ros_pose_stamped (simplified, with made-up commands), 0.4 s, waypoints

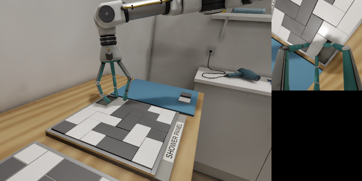R 636 -282 40, -20 1 -98, 98 -4 -20, 58, tips 0 -37 199, 30 17 199, -30 17 199. Base. Camera 373 254 303, 30 -88 -36, -93 -35 8
pose: {position: {x: 0.6358, y: -0.2820, z: 0.0395}, orientation: {x: -0.720, y: -0.687, z: 0.068, w: 0.074}}
gripper: {position: 0.0576}
thumb: {thumb_x: 0.0000, thumb_y: -0.0365, thumb_z: 0.1987}
index: {index_x: 0.0297, index_y: 0.0174, index_z: 0.1988}
middle: {middle_x: -0.0300, middle_y: 0.0173, middle_z: 0.1987}
base: {forward: 0.0000, left: 0.0000, turn_left: 0.000}

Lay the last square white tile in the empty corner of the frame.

pose: {position: {x: 0.5113, y: -0.3777, z: 0.0534}, orientation: {x: -0.725, y: -0.687, z: 0.032, w: 0.037}}
gripper: {position: 0.0660}
thumb: {thumb_x: 0.0000, thumb_y: -0.0391, thumb_z: 0.1995}
index: {index_x: 0.0345, index_y: 0.0193, index_z: 0.1993}
middle: {middle_x: -0.0340, middle_y: 0.0198, middle_z: 0.1999}
base: {forward: 0.0001, left: 0.0001, turn_left: 0.000}
